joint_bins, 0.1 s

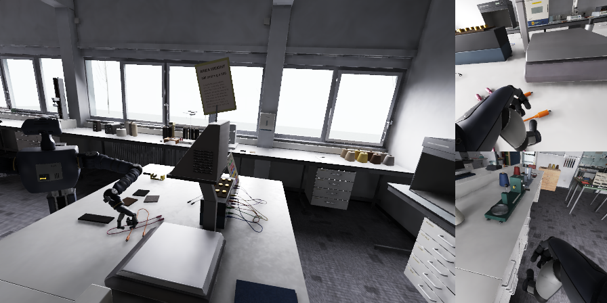R joints 132 88 -109 130 -108 84 -78, 458 -361 221, 30 37 -88, 64 -76 -11, 7, tips 18 31 106, 18 63 108, 7 43 74, -10 40 66, -21 39 59. L joints 74 57 -83 92 -144 74 -56, 659 387 40, 44 -16 -88, -35 -94 -1, 13, tips 18 -27 107, 18 -66 108, 7 -44 75, -10 -41 66, -21 -39 59. Torso joints 720. Base. Camera 1700 332 761, -81 53 -25, 53 84 7

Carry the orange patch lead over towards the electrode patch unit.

128 128 128 128 128 128 128 18 128 128 128 128 128 128 128 128 128 128 128 128 128 128 128 128 128 128 129 128 129 128 32 128 128 128 128 128 128 128 128 128 128 128 128 128 128 128 128 128 128 128
